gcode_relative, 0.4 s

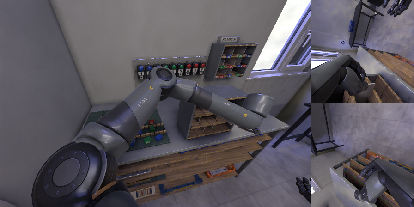R 676 -268 76, 86 49 12, 24 -20 -95, 40, tips 17 19 123, 26 75 125, 6 75 125, -15 75 121. L 725 22 174, 36 45 -81, -75 66 3, 13, tips 17 -32 123, 25 -61 125, 6 -61 124, -13 -40 66. Base. Head 44 33. Camera 114 62 549, 61 58 -54, 69 -72 0

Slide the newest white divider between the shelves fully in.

T1 G91 G1 X0.0 Y0.0 Z0.0 A0.0 B0.0 C0.0 S39.1
T2 G91 G1 X-7.2 Y1.3 Z-11.7 A24.8 B-10.0 C-3.0 S12.8
